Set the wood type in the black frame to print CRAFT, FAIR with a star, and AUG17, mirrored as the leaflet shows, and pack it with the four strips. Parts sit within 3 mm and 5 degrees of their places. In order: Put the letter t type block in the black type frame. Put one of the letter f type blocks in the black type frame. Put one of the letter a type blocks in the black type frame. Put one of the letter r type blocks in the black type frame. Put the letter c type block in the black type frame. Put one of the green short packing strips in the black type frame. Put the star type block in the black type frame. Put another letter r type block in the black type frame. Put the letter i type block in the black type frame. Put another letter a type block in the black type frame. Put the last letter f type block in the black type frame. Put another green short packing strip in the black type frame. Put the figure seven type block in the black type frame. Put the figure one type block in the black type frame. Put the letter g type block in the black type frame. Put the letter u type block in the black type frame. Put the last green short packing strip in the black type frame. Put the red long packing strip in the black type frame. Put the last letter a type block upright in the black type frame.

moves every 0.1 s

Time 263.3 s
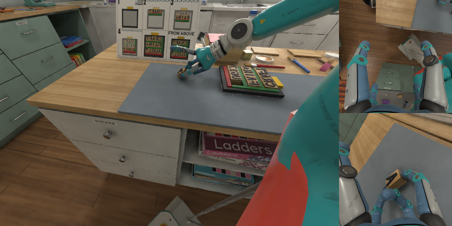C545 R516561371427565520563576483068t500402605i525500625m500483579r475500625e607488329 L419435294500600500573500568126t500573623i573500623m500427623r427500623e426414231 E458545

hold
Ri506500500r494500500
Ri511500500r489500500
Ri512500500r488500500
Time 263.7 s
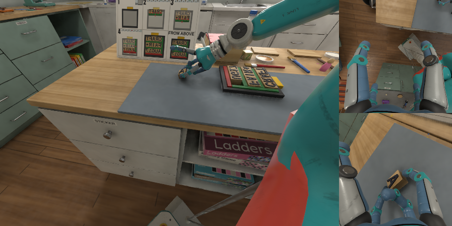C545 R516561371427565520563576483068t500402605i530500625m500483579r469500625e607488329 L419435294500600500573500568126t500573623i573500623m500427623r427500623e426414231 E458545

Ri508500499r492500499
Ri500500499r500500499
Ri497500499r504500499
Ri497500499r504500499
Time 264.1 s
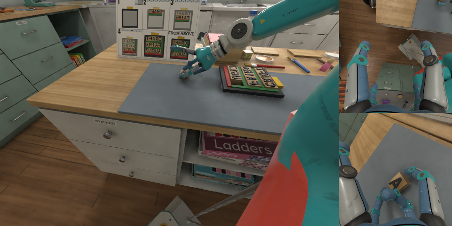C545 R516561371427565520563576483068t500402605i533500624m500483579r467500624e607488329 L419435294500600500573500568126t500573623i573500623m500427623r427500623e426414231 E458545

Ri498500499
hold
hold
R500494499
R500488499
